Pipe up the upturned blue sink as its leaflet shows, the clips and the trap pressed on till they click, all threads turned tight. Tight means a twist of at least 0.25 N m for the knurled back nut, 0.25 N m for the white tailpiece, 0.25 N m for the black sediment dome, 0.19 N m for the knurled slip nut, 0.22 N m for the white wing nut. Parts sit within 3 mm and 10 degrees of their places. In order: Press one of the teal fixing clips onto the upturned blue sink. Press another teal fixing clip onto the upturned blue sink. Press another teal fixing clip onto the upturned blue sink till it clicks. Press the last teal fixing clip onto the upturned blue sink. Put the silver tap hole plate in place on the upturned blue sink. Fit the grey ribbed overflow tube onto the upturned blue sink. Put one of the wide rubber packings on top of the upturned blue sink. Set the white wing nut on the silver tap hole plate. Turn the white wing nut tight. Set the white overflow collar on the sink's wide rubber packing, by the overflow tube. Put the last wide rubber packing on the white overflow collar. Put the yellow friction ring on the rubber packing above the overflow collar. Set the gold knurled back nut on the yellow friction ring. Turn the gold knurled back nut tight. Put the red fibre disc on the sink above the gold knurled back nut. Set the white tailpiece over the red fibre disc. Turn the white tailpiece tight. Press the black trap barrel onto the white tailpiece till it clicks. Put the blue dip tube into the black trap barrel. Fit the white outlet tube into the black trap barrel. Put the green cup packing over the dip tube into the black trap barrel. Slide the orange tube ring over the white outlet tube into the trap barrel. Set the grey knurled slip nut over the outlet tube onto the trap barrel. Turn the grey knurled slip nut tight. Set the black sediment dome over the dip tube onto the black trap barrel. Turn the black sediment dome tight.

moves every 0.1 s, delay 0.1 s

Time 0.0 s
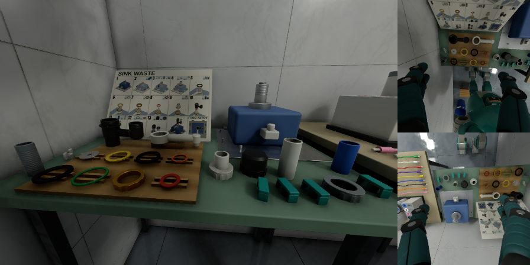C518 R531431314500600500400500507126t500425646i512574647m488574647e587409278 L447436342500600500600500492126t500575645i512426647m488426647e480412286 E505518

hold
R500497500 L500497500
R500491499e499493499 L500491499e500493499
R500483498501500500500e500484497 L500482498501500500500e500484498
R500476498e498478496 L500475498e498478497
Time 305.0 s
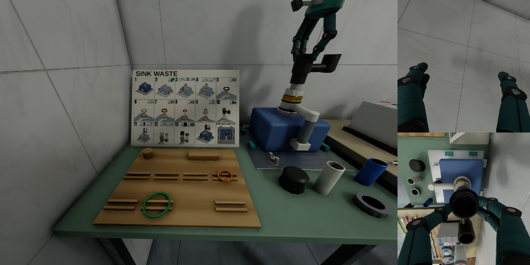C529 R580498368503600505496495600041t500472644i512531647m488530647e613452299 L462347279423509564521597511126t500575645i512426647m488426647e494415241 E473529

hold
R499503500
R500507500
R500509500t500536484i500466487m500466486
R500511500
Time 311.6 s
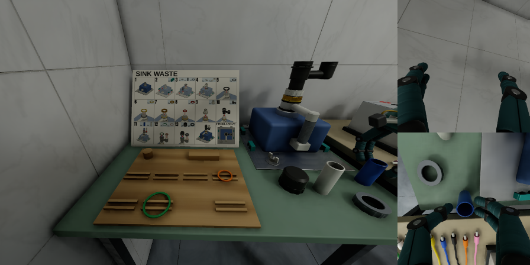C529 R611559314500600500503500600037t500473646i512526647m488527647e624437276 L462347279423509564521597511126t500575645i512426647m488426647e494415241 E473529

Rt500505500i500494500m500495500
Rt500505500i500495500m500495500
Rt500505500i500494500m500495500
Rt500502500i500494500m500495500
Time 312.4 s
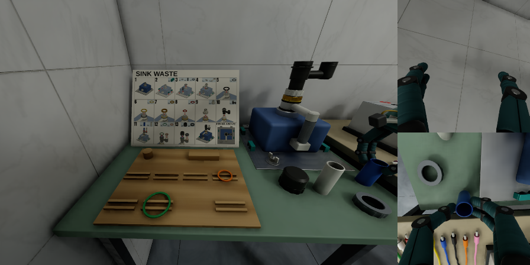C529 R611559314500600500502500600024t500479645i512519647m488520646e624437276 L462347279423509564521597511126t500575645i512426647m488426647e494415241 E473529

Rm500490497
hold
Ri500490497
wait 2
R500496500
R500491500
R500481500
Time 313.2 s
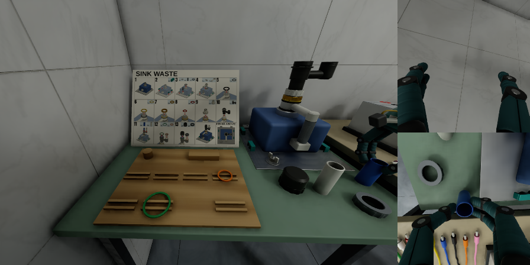C529 R611558314500600500502500600024t500479645i512519646m488520646e624436275 L462347279423509564521597511126t500575645i512426647m488426647e494415241 E473529

R499471501
R497460505
R494454510
R490452516499500500500e500489481
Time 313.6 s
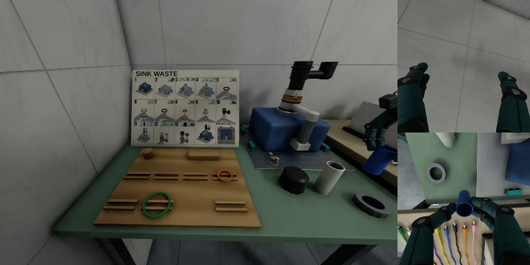C529 R610544316500600500502500600023t500479645i512519646m488520646e623428267 L462347279423509564521597511126t500575645i512426647m488426647e494415241 E473529

R486451522
R484452526
R484452528500500499500
R483452529
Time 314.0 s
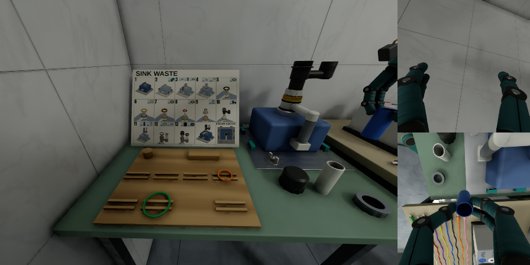C529 R604522326500600500502500600023t500479645i512519646m488520646e623426264 L462347279423509564521597511126t500575645i512426647m488426647e493415241 E473529

R483452530
R483452530
R482452530
R482453530
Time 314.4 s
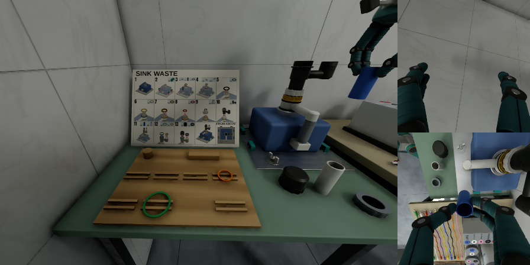C529 R596501339501600500502500600023t500479645i512519646m488520646e623431271 L462347279423509564521597511126t500575645i512426647m488426647e494415241 E473529

R482456531500500499500
R480465534
R479475538
R478487538e474534550
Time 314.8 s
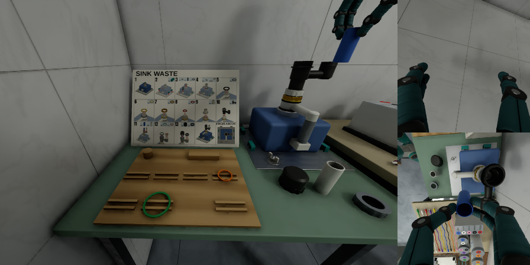C529 R588483353501600500502500600023t500479645i512519646m488520646e618445291 L462347279423509564521597511126t500575645i512426647m488426647e493415241 E473529

R478496536500500499500e469523543
R483501527e474512530
R489503517e484503516
R496501509
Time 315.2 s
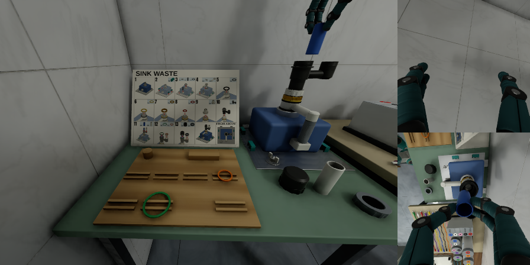C529 R580482366501600499502501600023t500479645i512519646m488520646e607451304 L462347279423509564521597511126t500575645i512426647m488426647e494415241 E473529

R499501503
R500501500
hold
hold
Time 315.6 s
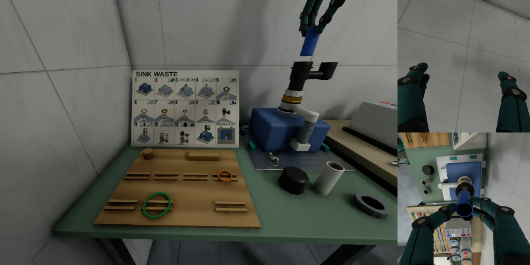C529 R579482368502600500502500600023t500479645i512519646m488520646e607451305 L462348279423509564521597511126t500575645i512426647m488426647e494416241 E473529

hold
R500502500500500499500
R500505501
R500506501500500499500
R500506501
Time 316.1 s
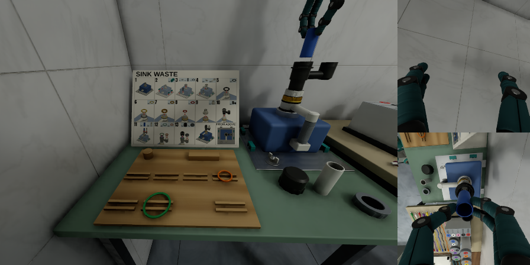C529 R579484368503600500502500600023t500479645i512519646m488520646e607452305 L462348279423509564521597511126t500575645i512426647m488426647e494416241 E473529

R500505500
R500505500
R500504500
R500505500
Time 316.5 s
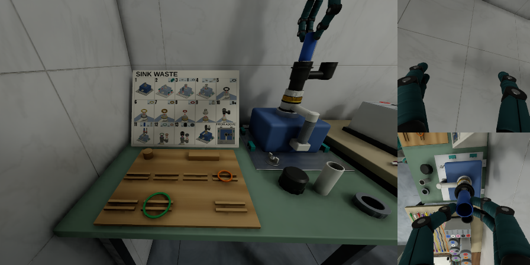C529 R579486368503600500502500600023t500479645i512519646m488520646e608452304 L462348279423509564521597511126t500575645i512426647m488426647e494416241 E473529

R500505500
R500506500
R500506500
R500505500
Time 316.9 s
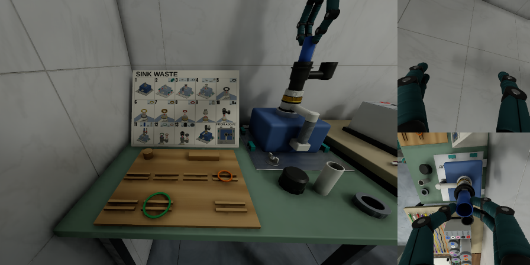C529 R579489368503600500502500600023t500479645i512519646m488520646e608453304 L462348279423509564521597511126t500575645i512426647m488426647e494416241 E473529

R500505500
R500506500
R500506500
R499506500
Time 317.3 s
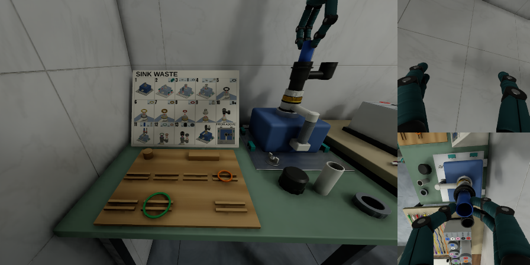C529 R579491368503600500502500600023t500479645i512519646m488520646e609453303 L462348279423509564521597511126t500575645i512426647m488426647e494416241 E473529

R499505500
R500505500
R500506500
R500506500
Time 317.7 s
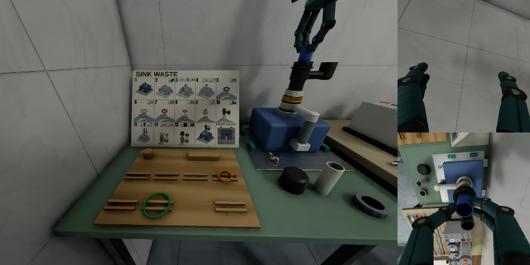C529 R579493368503600500502500600023t500479645i512519646m488520646e609454303 L462348279423509564521597511126t500575645i512426647m488426647e494416241 E473529

R500506500
R500505500
R500505500
R500506500
